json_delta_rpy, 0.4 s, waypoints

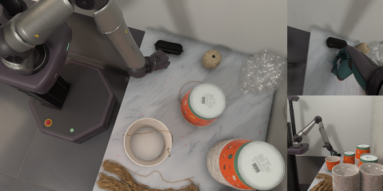R 478 178 11, 0 0 -100, 50 87 0, 0, tips 18 37 106, 19 51 107, 7 45 64, -10 42 57, -22 41 52. Camera 536 -207 1018, -7 23 -97, 96 29 0

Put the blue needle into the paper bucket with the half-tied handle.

{"arm": {"position": {"x": 0.0, "y": 0.0, "z": 16.0}, "rotation": {"roll": 0.1, "pitch": -0.1, "yaw": 0.0}, "thumb": {"thumb_x": 0.9, "thumb_y": 5.3, "thumb_z": -1.7}, "index": {"index_x": 1.0, "index_y": -3.0, "index_z": -1.0}, "middle": {"middle_x": 0.0, "middle_y": 0.0, "middle_z": -0.1}, "ring": {"ring_x": 0.0, "ring_y": 0.2, "ring_z": -0.3}, "little": {"little_x": 0.5, "little_y": -0.4, "little_z": 0.0}}}
